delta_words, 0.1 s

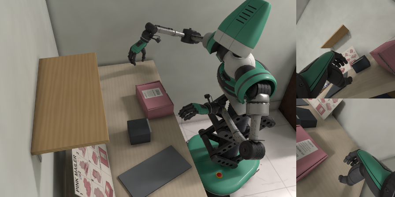R -58 1088 1540, 0 100 0, -83 0 -56, 47, tips 15 16 125, 21 77 126, 4 78 126, -13 78 121, -28 81 109. L 200 1192 1163, -78 56 -27, 53 83 19, 47, tips 15 -16 124, 21 -77 125, 4 -78 126, -13 -78 122, -27 -80 109. Base. Camera 1285, 0 67 74, 100 0 0

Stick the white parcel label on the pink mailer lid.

done
